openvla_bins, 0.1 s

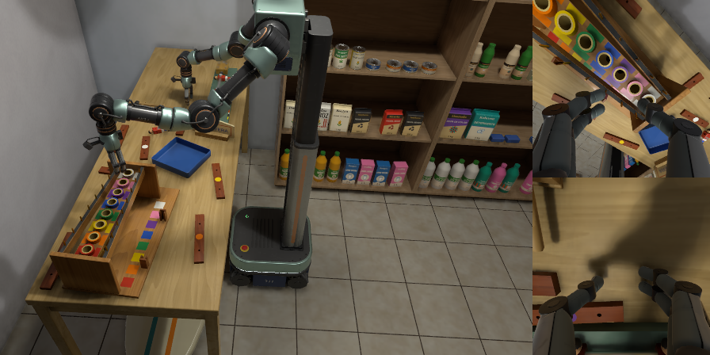R -425 -427 2268, -5 74 67, -2 -68 74, 48, tips 0 -33 145, 12 31 146, -12 32 146. L -522 -43 1443, -5 74 67, -56 -57 59, 45, tips 0 31 145, 12 -30 146, -12 -31 147. Base. Camera 1260, 5 -74 -67

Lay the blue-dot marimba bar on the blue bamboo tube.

129 123 123 128 128 128 97 128 128 128 128 128 128 128 128 128 128 128 128 128 128 128 91 128 128 128 128 128 128 128 128 128 128 128 128
